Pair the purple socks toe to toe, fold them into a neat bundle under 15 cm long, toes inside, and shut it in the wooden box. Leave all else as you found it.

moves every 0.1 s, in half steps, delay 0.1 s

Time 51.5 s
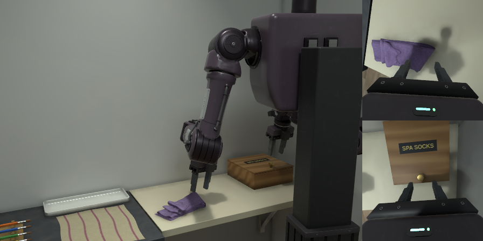C511 R601614623490597522591500542050e648575532 L516638579483599498571514569064e516572504

L507544502e474494510
L504534501499500498500
L502526499
L499518498500500500487
L496508493
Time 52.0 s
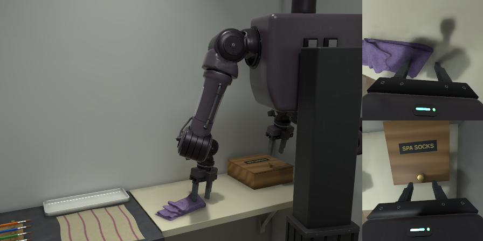C511 R601614623490597522591500542050e648575532 L517648580486599494572514568064e509570506

L493502490500500500474
L490502486500500500500
L489502484500500500463
L490500488
L493500490500500500490
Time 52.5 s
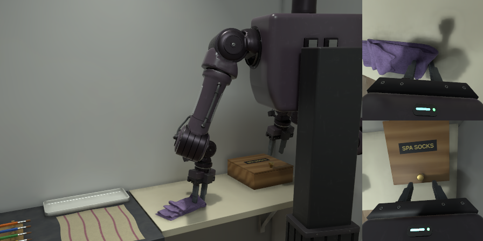C511 R601614623490597522591500542050e648575532 L514649577487599494572514568025e507569504

L493502490500500500490
L490502488500500500490
L490502488500500500492
L490504488500500500493
L495504489
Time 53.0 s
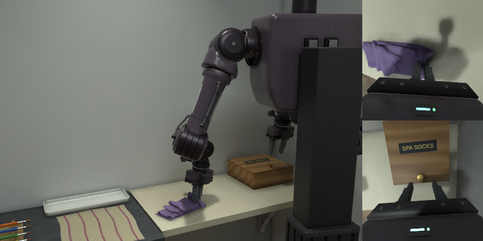C511 R601614623490597522591500542050e648575532 L512649576486599494572514568008e505568502

hold
hold
hold
L495472491510500497500
L489440484520502496500
L479426477527500494500
